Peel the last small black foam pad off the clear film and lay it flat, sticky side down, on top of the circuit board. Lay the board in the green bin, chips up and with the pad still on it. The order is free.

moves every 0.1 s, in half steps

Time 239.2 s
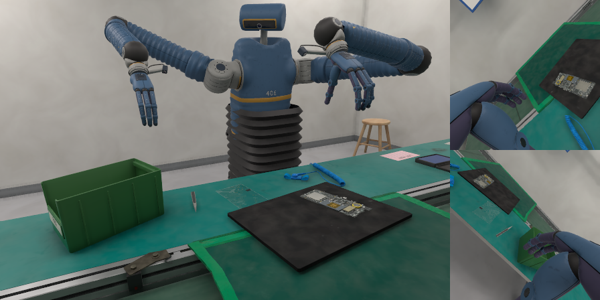C516 R435539485500600500534500406116t515473639i523611642m506611642r489611637e375450613 L586531465500600500466500594116t515527639i523389642m506389642r490388637e686503544

R502496502 L502496502
L502496502m500502500
Li497500500m499521499r500512501
Li494500500m498554482r499551491
Li493500500m500567458r500572464
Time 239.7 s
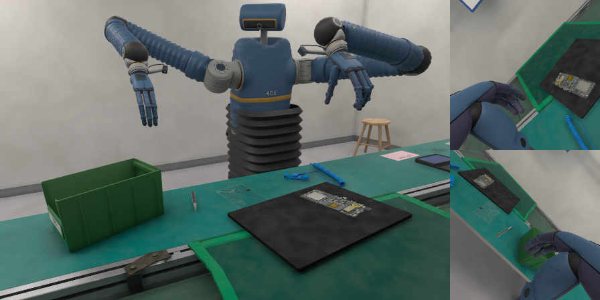C516 R435539485500600500534500406116t515473639i523611642m506611642r489611637e375450613 L586531465500600500466500594102t515527639i518389642m504431632r489425634e686503544

Lm502549444r502560437
Lm502521460r502527446
hold
Lm500501494r501500492
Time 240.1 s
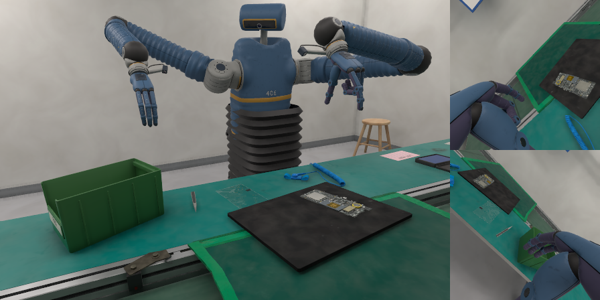C516 R435539485500600500534500406116t515473639i523611642m506611642r489611637e375450613 L586531465500600500466500594085t515527639i515389642m506465583r491468573e686503544

Lt500499500i500501500
R508496500t500503501i500496500m500496500r500496500 L494500501500504500500t500496502i500504500r500500499
R521496496500498500500t500506502i500493500m500493500r500493500 L484504499498510500500t500493502i500507500
R536496491500496500500t500509502i500490500m500490500r500490500 L468510496498516502500t500490502i500509500
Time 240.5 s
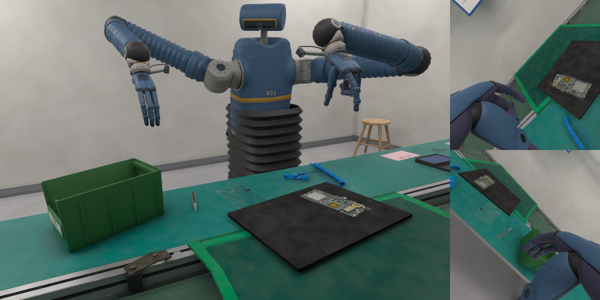C516 R437539485500600500535500406116t515476640i523607642m506607642r489608637e375450611 L585532464500600500469500595079t515524640i515393642m506466580r491468571e686503544

R550496485500494500500t500509501i500490500m500490500r500490500 L456514494498524502500t500489501i500510500
R558496483500492500500i500495500m500495500r500495500 L449516492498528502500t500491503i500511500
R561496481498494500500t500505500i500496500m500495500r500495500 L447518492496528501500t500489501i500511500e477514483
R563496482498494500500t500508502i500495500 L447518492496528501500t500489501i500511500
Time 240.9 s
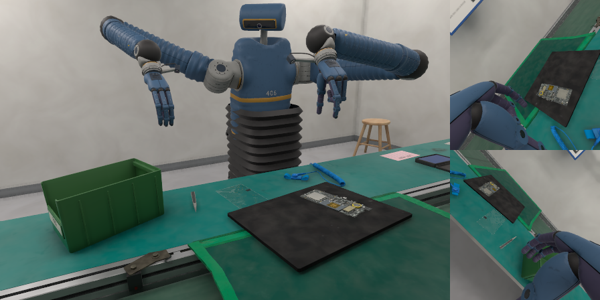C516 R450539480500600500540500408095t515487641i523597642m506597642r490597637e374452601 L573537461500600498490502599055t515507645i515409642m506466580r491468571e681507541

R562496484500494500500t500502500i500499500m500499500r500499500 L447516492495528503500t500489498i500510500
R560502483500492500500i500499500m500499500r500499500 L447518492497530504500t499495499i499510500
R558508483498492500500i500501500 L449516490498530502500i500510500
R554516484498494500500 L449516490496528501500t500495499i500511500
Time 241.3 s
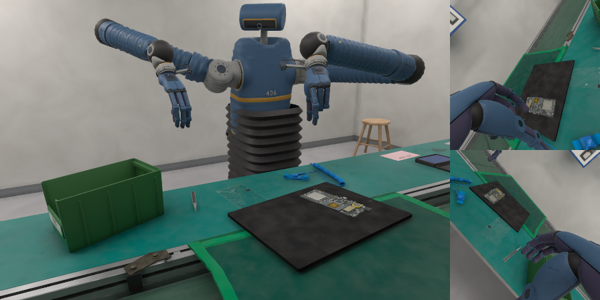C516 R462541475499600500545500410092t515488641i523595642m506595642r490596637e373457588 L561541459498600497512504599042t515501643i515422642m506466580r491468571e676511537

R552524486500494498500t500499500 L447516492495528503500t500495500i500511500e471520482
R545534486500494498500 L449518492495528503500t500492501i500511500e472518484
R537544489498494500500 L449518492498528502500t500490501i500511500
R525550495498492500500 L449516492498528502500t500489501i500511500
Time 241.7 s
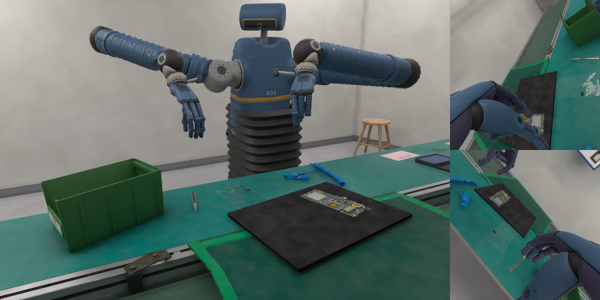C516 R470548472500600500548500412093t515487641i523595642m506595642r490596637e372466575 L550545456496600495530506595029t515494644i515435642m506465580r491468571e671514534

R516556499500492500500 L447518492497528504500t500488501i500505500
R510556500500494500500 L447518490495528503500t499488501i500505500
R504558501500494500500 L449518490496528501500t499488500
R502558502498494500500 L449518492496528501500t499500500i500502500e463518483
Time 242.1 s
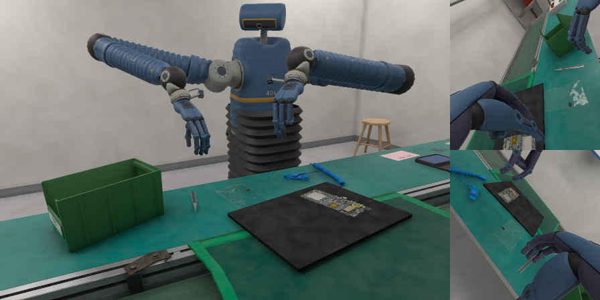C516 R473562472500600501553501415093t515487641i523595642m506595642r490596637e371473569 L539550454494600494549508587013t516481645i515442643m506465580r491468571e664519531

R502558502498494500500 L449516490496528501500t499498500i500505498m500501498r500500498e461514482
R501554504500494500500 L449516492497528504500i500501500m500501501r500500499
R500544502500494500500 L449516490497528504500t499496500
R502532502 L449520490498528502500t499496500r500500501
